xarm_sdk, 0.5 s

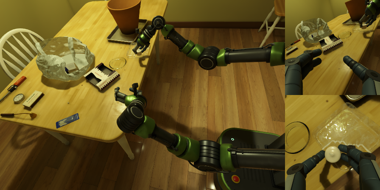R 850 -389 806, 46 -18 -87, -55 -83 -12, 29, tips 0 -23 145, 12 21 146, -12 24 147. L 794 19 896, 69 -66 -29, -72 -57 -39, 48, tips 0 33 145, 12 -32 147, -12 -32 147. Camera 521 454 1473, 25 -57 -78, -96 -24 -13
right.set_servo_cartesian([850.4, -388.7, 806.2, -172.0, -28.5, -37.2])
right.set_gripper_position(193)
right.move_thumb(0.0, -23.2, 145.0)
right.move_index(11.5, 20.9, 146.5)
right.move_middle(-11.5, 24.1, 147.0)
left.set_servo_cartesian([794.1, 19.0, 896.4, -127.1, -60.7, -100.5])
left.set_gripper_position(327)
left.move_thumb(0.0, 33.1, 145.3)
left.move_index(11.5, -32.4, 146.8)
left.move_middle(-11.5, -32.4, 146.8)

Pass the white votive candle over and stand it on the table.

right.set_servo_cartesian([852.1, -340.3, 855.0, -172.9, -34.4, -17.3])
right.set_gripper_position(94)
right.move_thumb(0.0, -13.4, 142.0)
right.move_index(11.5, 13.8, 144.2)
right.move_middle(-11.5, 14.0, 144.0)
left.set_servo_cartesian([799.4, -11.9, 889.6, -126.6, -59.9, -102.8])
left.set_gripper_position(328)
left.move_thumb(0.0, 33.4, 145.3)
left.move_index(11.5, -32.6, 147.5)
left.move_middle(-11.5, -32.6, 147.5)
